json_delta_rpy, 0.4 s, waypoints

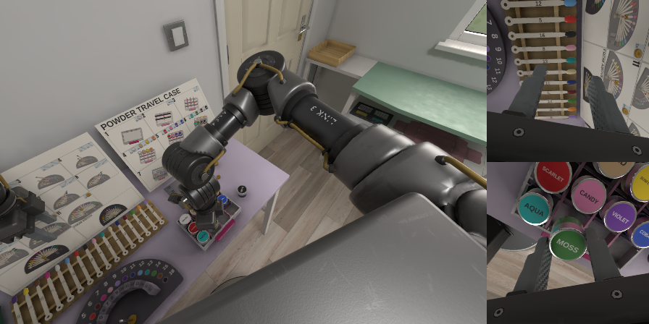R 365 -28 88, 0 0 -100, 94 -33 0, 37. L 479 363 181, 0 0 -100, 99 16 0, 46. Base. Camera 119 -30 674, 57 -25 -78, -41 -91 0

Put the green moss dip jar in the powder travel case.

{"right": {"position": {"x": 0.5, "y": 0.0, "z": -9.3}, "rotation": {"roll": 0.1, "pitch": 0.1, "yaw": 0.0}, "grip": 0.26}, "left": {"position": {"x": 0.2, "y": -0.2, "z": 0.0}}}
